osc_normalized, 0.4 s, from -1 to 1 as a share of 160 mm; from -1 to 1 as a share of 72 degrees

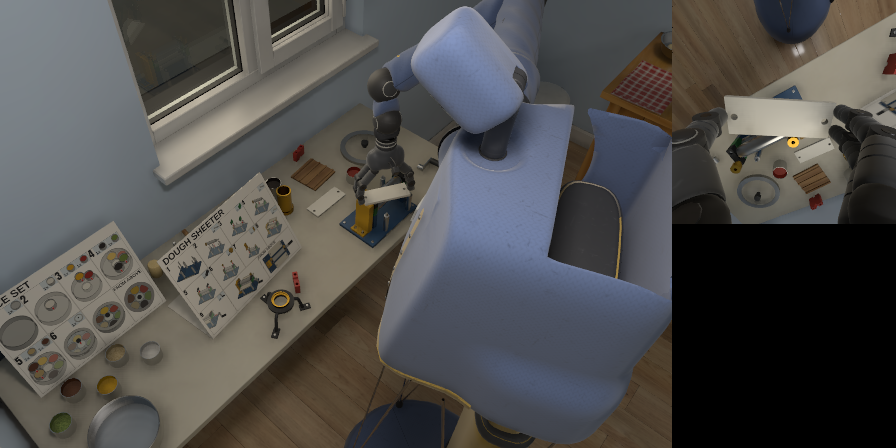R 335 -489 237, -5 5 -100, 81 59 -1, 139, tips 0 -86 176, 15 75 178, -15 75 178. Base. Camera 46 692 1523, 23 -60 -77, -94 -35 0

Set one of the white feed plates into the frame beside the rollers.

[-0.159, -0.267, -0.134, -0.009, -0.029, 0.227, -0.63, 0.000, 0.000, 0.000, 0.000, 0.000, 0.000, 0.000, 0.000, 0.000, 0.000, 0.000, 0.000]
